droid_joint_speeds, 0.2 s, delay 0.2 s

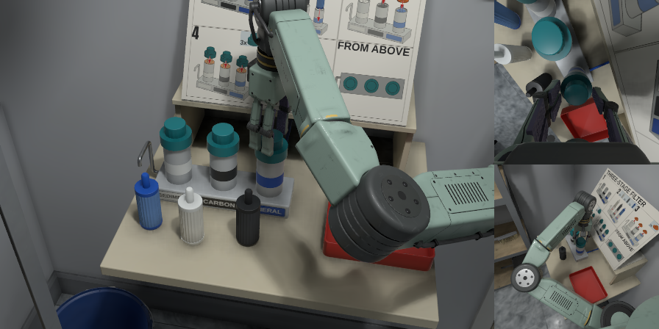R joints -59 106 66 106 67 107 139, 657 21 167, 0 0 -100, -22 -97 0, 55. Torso joints 558. Base. Camera 398 799 791, 28 -71 -65, -93 -38 1

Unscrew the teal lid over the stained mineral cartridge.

[0.00, 0.00, 0.00, 0.00, 0.00, 0.00, 0.00, 0.87, 0.000, 0.000, 0.000, 0.00]
